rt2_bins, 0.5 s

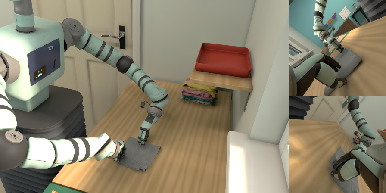R 436 -83 13, 5 12 -99, 11 99 12, 5, tips 12 30 103, 18 48 105, 4 48 105. L 500 40 18, -2 -28 -96, 11 95 -28, 29, tips 13 -19 104, 18 -61 105, 4 -60 105. Base. Camera 727 -720 723, -25 82 -52, 95 30 2

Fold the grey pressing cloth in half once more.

0 128 128 129 128 128 128 255 128 134 126 128 125 127 128 126 127 128 127 128 128 128 128 159 128 129 128 128 128 128 128 128 128 128 128 128
